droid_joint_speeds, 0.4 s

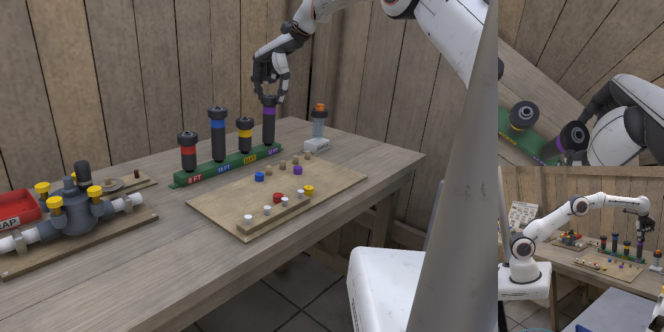R joints -19 54 45 10 61 -64, 803 362 969, 1 1 -100, 57 82 1, 32, tips 21 28 177, 21 99 178, 9 63 99, -14 59 88, -30 57 79. Torso joints 488. Base. Camera -270 280 1218, 90 12 -41, 13 -99 1

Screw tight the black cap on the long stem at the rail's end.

[0.00, 0.00, 0.01, 0.01, -0.01, 0.00, 0.80, -0.055, 0.014, 0.001, 0.053, -0.013, 0.001, 0.000, 0.000, 0.000, 0.000, 0.000, 0.000, 0.000, 0.000, 0.000, 0.000, 0.000, 0.000, 0.000]
